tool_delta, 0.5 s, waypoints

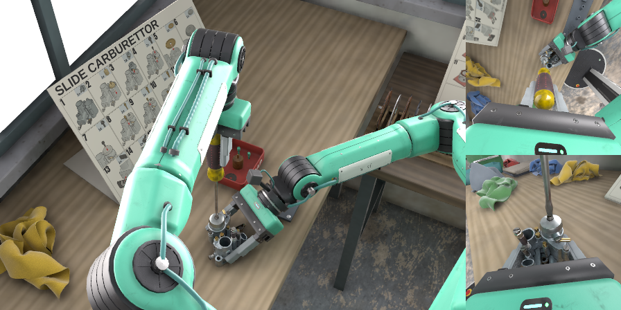R -30 1034 648, -77 47 -44, -49 0 87, 75. L -39 773 662, -4 99 -10, 93 0 -37, 31. Base. Camera 1053, -1 76 65, 100 1 0

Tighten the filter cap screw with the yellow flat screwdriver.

R499500500499500499490 L501499501512500622469 B500500500
